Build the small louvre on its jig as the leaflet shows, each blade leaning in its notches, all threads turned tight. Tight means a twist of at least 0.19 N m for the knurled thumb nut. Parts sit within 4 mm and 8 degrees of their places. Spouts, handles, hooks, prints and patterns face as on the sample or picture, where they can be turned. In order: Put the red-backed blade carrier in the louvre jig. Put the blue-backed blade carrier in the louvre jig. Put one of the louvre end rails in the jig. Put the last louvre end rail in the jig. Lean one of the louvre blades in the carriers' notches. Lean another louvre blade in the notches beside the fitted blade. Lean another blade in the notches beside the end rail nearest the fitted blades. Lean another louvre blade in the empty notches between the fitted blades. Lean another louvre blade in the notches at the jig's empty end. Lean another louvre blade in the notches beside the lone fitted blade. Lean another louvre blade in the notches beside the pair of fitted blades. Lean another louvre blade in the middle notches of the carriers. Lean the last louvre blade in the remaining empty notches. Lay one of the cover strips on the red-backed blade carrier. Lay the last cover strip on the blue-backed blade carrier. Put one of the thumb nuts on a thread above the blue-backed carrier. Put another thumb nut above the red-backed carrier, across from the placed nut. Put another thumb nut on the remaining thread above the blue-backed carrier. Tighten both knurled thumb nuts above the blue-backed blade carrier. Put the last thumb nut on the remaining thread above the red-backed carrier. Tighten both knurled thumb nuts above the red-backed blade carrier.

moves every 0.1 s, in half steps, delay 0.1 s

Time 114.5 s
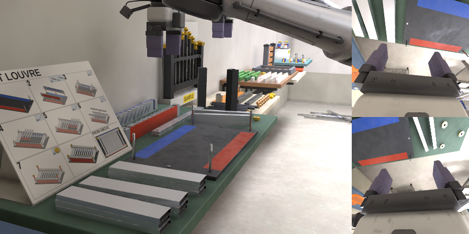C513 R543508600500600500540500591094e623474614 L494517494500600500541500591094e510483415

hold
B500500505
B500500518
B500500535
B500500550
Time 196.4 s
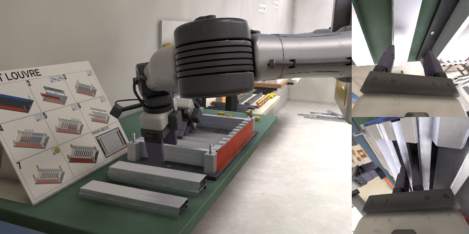C513 R503579521471572436529570566010e569516605 L494571464509597521537477590066e513510379

L456514399472498511500
L459520405475498511500
L471524429481500507500
L483528459
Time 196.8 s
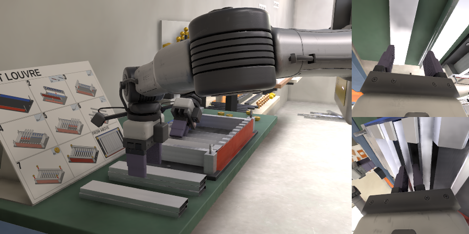C513 R503579521471572436529570565014e570516606 L485575443501600502537497593066e518508372

L493522484
L498512496
hold
L500500500
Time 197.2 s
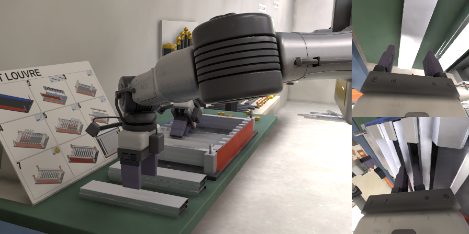C513 R503579521471572436529570565014e570516606 L484578440500600500537500593066e519510370

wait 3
L501500503
hold
L502500501
hold
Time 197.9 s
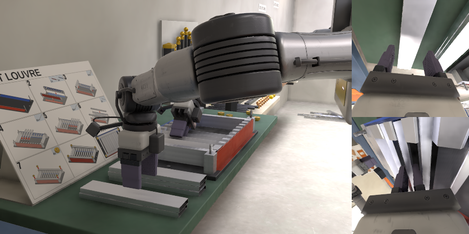C513 R503579521471572436529570565014e570516606 L484578440500600500537500593066e519510370

hold
R505488510 L501510498500502500500
R510474522 L502524497500504500500
R514460534 L501538498
R520454545 L500542500499502502489e494512510
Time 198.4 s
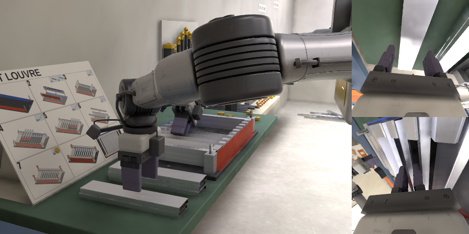C513 R504576523471571436529570565014e572515607 L484580440500600500538500592066e519511370

R527452560 L500534500
R535456577500500500512 L500522500500500500475
R543470591
R547480601e591498546 L502504501e500504500
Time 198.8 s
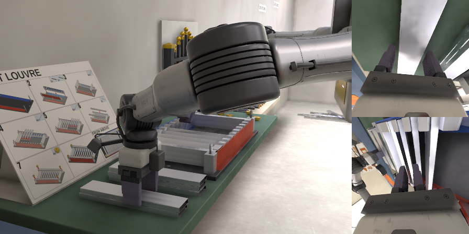C513 R510566536471572436529570565014e583511616 L484587440500600500539500592059e518513371

R547488603e592498542 Le499500502
R547488603 L500500500
R547490603
R546488605
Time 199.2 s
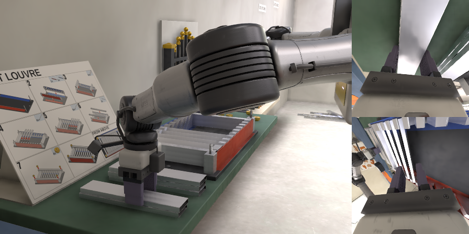C513 R520563558471572436529570565026e603511625 L484588440500600500539500592049e518513371

R546490605498500499500
R546490605e573496511
R547490603
R547488603
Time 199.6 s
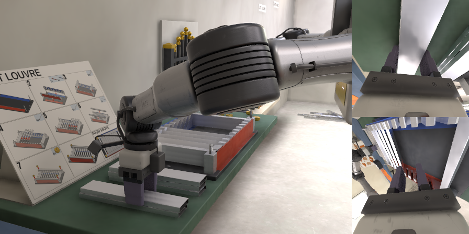C513 R530561580471571436529570565026e621512629 L484588440500600500539500592049e518513371

R546490605500500500500
R546490605
R545490600
R541490590
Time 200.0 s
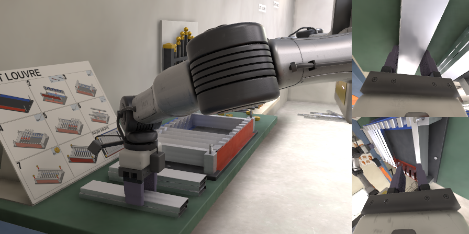C513 R540558603471571436529571565026e633511629 L484588440500600500539500592049e518513371

R531492568
R520496545
R509500520
R501500505500500500500
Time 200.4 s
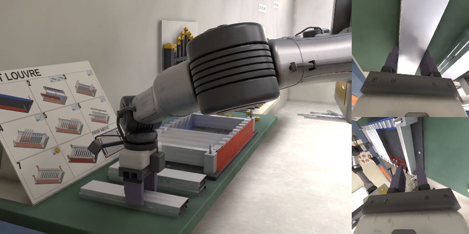C513 R547556618471571436529571565026e639511629 L484588440500600500539500592049e518513371

hold
hold
L500484500
L502466504
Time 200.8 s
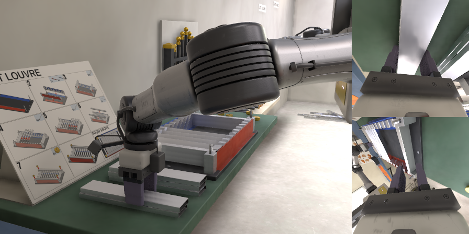C513 R547556618471571436529571565026e639511629 L484588440500600500539500592049e518513371

L506438520503500499500
L516424540507500497500
L528426566510500495500
L537442586513500494500e478478536
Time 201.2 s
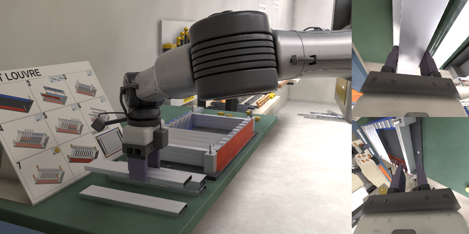C513 R547556618471571436529571565026e639511629 L486575445501600503539497592049e518509371

L541458598516502493500e473484549
Re500494500 L544468601516502493500e472492553
L546478602516500493500e470500561
L546482605516500493500e471500564
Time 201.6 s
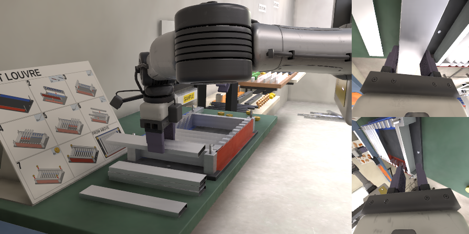C513 R547556618471571436529571565026e639512629 L495566466506599513539485591049e513506380

L545490607516500493500e472508565
L543490606516500493500e474510571
L545494604516500493500e477510573
L545494604516500493500e480510572
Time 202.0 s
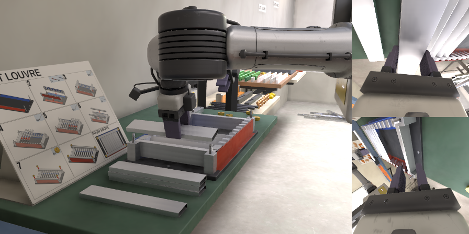C513 R547556618471571436529571565026e639511629 L505564489511596524538473589049e507507395

L546494605516500493500e483516578
L545490607518502494500e486512581
L545494604518502494500e491514584
L545492604516500493500
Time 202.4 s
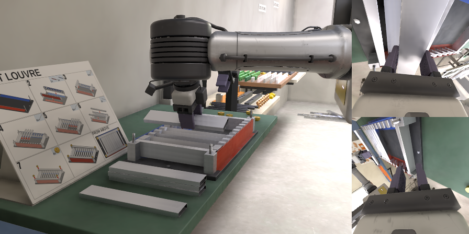C513 R547556618471571436529571565026e639511629 L515562511516592535537461585049e503509412

L545494604516500493500
L543494606515500495500
L545492604515500495500e508516584
L545492604516500493500e511514582
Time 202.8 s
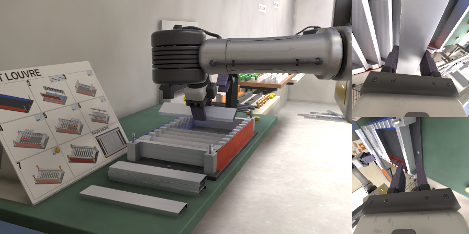C513 R547556618471571436529571565026e638511629 L524561533520587544535451580049e502513430

L545492604518500494500e516518585
L545494604516500493500e520520582
L543492606516500493500e525516586
L542494605516500493500
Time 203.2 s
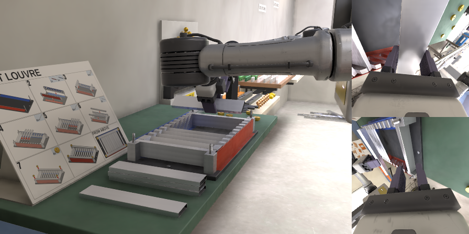C513 R547556618471571436529571565026e638511629 L534560556525580554532441574049e506517448

L542498605516500496500
L543506603516500496500
L539524594512500496500
L532538578509500496500e545532565
